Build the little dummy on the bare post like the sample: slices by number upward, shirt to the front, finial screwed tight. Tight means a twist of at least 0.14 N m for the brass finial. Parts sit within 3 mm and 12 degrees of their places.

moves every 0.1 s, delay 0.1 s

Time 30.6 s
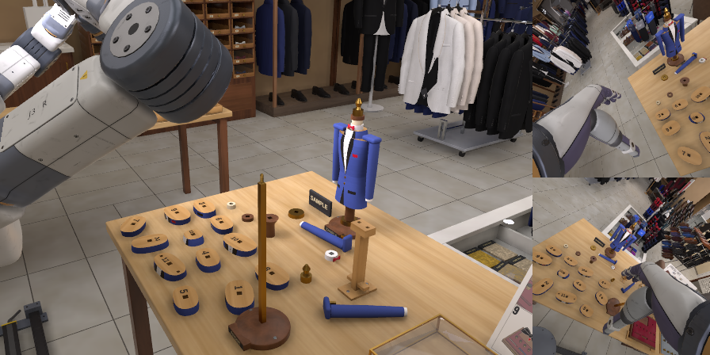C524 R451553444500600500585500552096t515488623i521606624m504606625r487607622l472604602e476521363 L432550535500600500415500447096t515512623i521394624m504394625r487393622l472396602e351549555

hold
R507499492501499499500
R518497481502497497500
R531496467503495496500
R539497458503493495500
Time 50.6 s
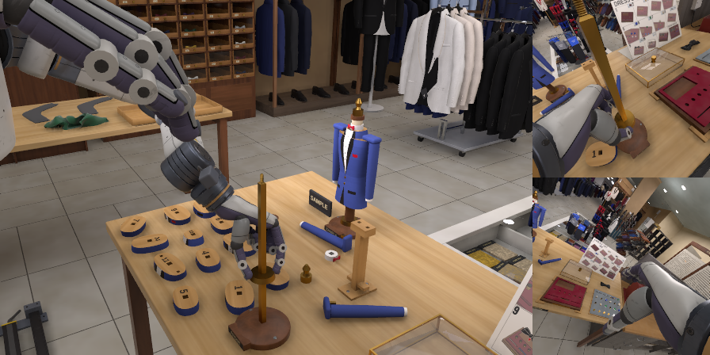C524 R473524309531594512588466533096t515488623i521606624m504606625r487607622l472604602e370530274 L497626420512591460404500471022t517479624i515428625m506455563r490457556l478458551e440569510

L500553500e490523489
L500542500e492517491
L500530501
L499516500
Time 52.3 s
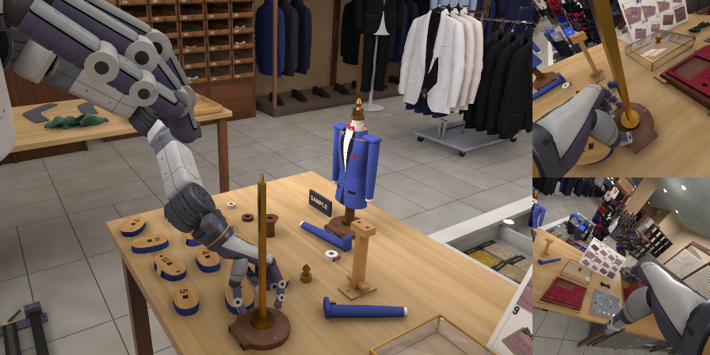C524 R474524308531594512588466533096t515488623i521606624m504606625r487607622l472604602e370530274 L496640426513591460404500471030t515484625i515422625m506456574r490460565l478461558e434573514

L492486556497493499500t500497500i500503500e475482544
L496490558496492499500t500490499i501509499m500500498r500499498l501500498e471484541
L497493558496491498500t500497500i500503500m500501500r500500499l501500500e469484538
L498493557495491498500t500502500i500498500m500500501r500500501e469483535
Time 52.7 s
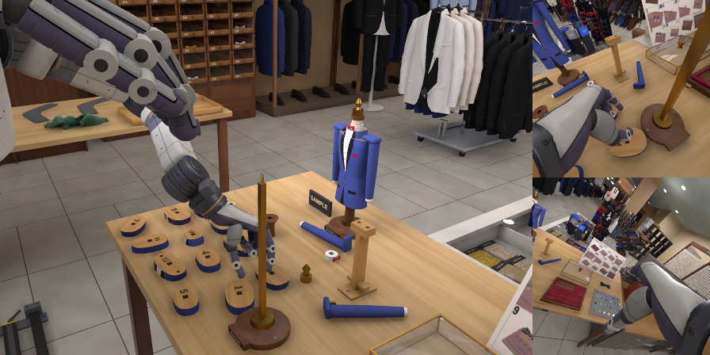C524 R473524309532594512588466533096t515488623i521606624m504606625r487607622l472604602e370530274 L493635447517589457407500463019t515477624i516429625m506456573r490460565l479461558e423567530

L497493558496490498500i499496501r500500501l500500501e468482532
L497492559496490498500e467481530
L497493558496491498500e468481526
L497493558496491498500e469479524
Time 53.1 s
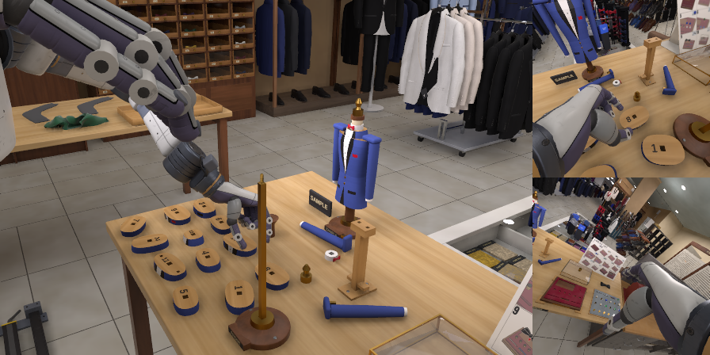C524 R473524309532594512588466533096t515488623i521606624m504606625r487607622l472604602e370530274 L492632469525586455413500451025t515481624i515426626m506456574r490460566l479461559e411559542

L497493558496490498500e471478521
L497493558496490497500
L497495558496490497500
L498500556496491497500
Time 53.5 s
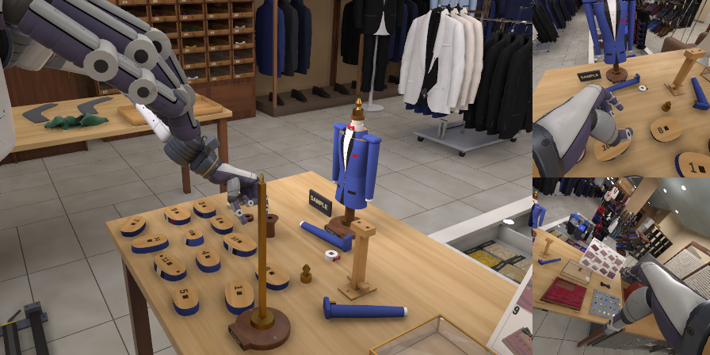C524 R473524309532594512588466533096t515488623i521606624m504606625r487607622l472604602e370530274 L492629491534582455420500440025t515481624i515426626m506456574r490460566l479461559e400552549

L499507555497491497500
L502515544497492498500
L505521527
L507519512499498499500
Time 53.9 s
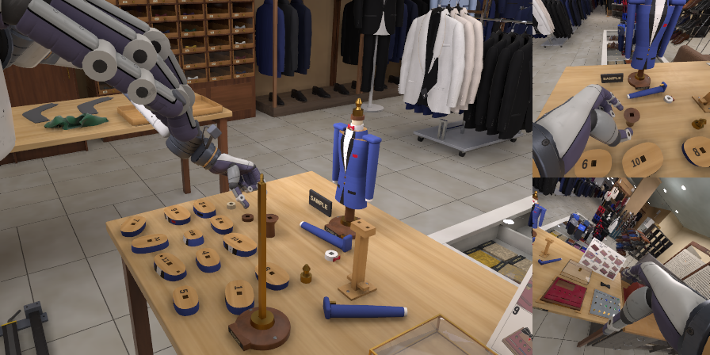C524 R473524309532594512588466533096t515488623i521606624m504606625r487607622l472604602e370530274 L492632510541579455427500432025t515481624i515426626m506456574r490460566l479461559e395550551

hold
L502503500
hold
hold
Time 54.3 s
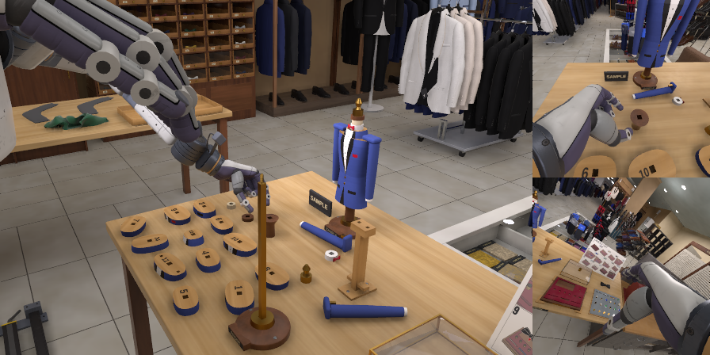C524 R474524308531594512588466533096t515488623i521606624m504606625r487607622l472604602e370530274 L494636512542579455427500431025t515481624i515426626m506456574r490460566l479461559e395553550

L505509495501499500500e509506496
L510518489500498500500
L515525484500498500500
L515526484t500494500i500506500
